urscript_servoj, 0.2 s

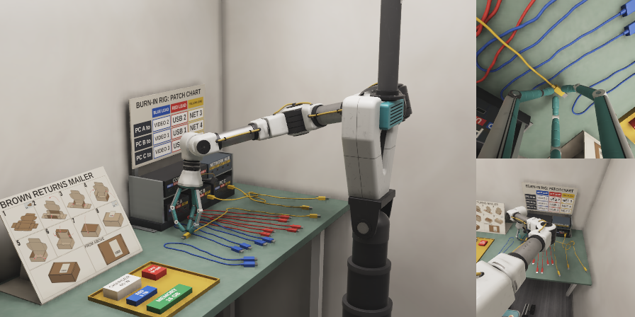R joints 75 22 -90 77 83 -73 -50, 655 -32 28, -1 18 -98, -25 95 17, 16, tips 0 -11 200, 17 10 200, -11 6 199. Torso joints 417. Base. Camera -510 1583 781, 50 -83 -25, -86 -51 0
servoj([1.3077, 0.3810, -1.5716, 1.3401, 1.4537, -1.2753, -0.8724])
rq_move(232)
set_thumb([0.000, -0.011, 0.200])
set_index([0.017, 0.010, 0.200])
set_middle([-0.011, 0.006, 0.199])
set_torso([0.417])
set_base([0.000, 0.000, 0.0000])

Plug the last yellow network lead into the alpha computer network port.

servoj([1.2927, 0.3757, -1.5787, 1.3305, 1.4369, -1.2624, -0.8735])
rq_move(231)
